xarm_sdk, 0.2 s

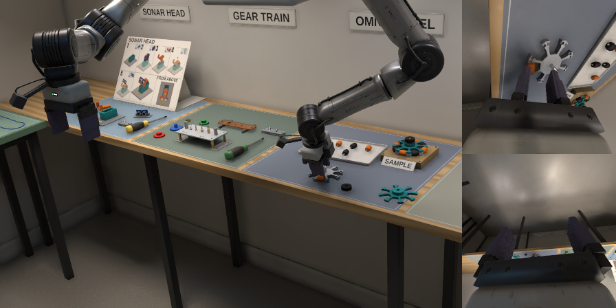R 630 -55 1204, 0 0 -100, 0 -100 0, 94. L -33 124 870, -34 -7 -94, -93 -10 35, 31. Base. Camera 1293 938 1600, -69 -60 -39, -61 78 -11
right.set_servo_cartesian([630.5, -55.3, 1204.2, 180.0, 0.0, 0.0])
right.set_gripper_position(850)
left.set_servo_cartesian([-33.0, 124.4, 870.3, 159.6, -2.0, -83.1])
left.set_gripper_position(277)
base.move(0.0, 0.0, 0.0)

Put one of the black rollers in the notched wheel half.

right.set_servo_cartesian([630.3, -55.4, 1204.1, 180.0, 0.0, 0.0])
left.set_servo_cartesian([-48.2, 123.3, 882.4, 161.6, -4.5, -91.2])
left.set_gripper_position(305)
